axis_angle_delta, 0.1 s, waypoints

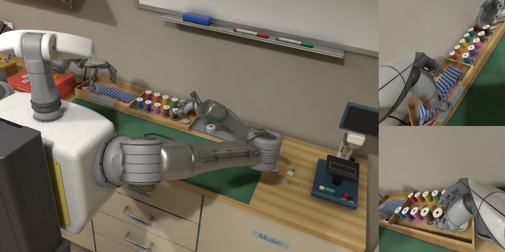R 713 -52 63, -4 83 -56, 100 3 -3, 38, tips 14 24 134, 25 78 136, 7 78 136, -11 79 131. L 657 287 118, 12 -6 -99, -88 46 -14, 77, tips 11 -4 134, 25 -97 135, 6 -98 135, -12 -98 131. Base. Camera -464 -562 851, 77 30 -56, 40 -91 7

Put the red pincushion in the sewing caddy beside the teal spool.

right position: 0.1 -4.2 2.8; rotation: -0.86 0.15 -0.49 10.9; gripper: 5.5; thumb: -0.1 -0.9 0.0; index: 0.0 0.9 0.0; middle: 0.0 0.9 0.0; ring: 0.0 0.9 0.0
left position: 0.0 0.1 0.0; rotation: -0.03 -0.07 1.00 0.6; gripper: 7.7; thumb: 0.0 -0.1 -0.1; index: 0.0 0.0 0.0; middle: 0.0 0.1 0.0; ring: 0.0 0.1 0.0
base: 0.0 -0.1 0.0
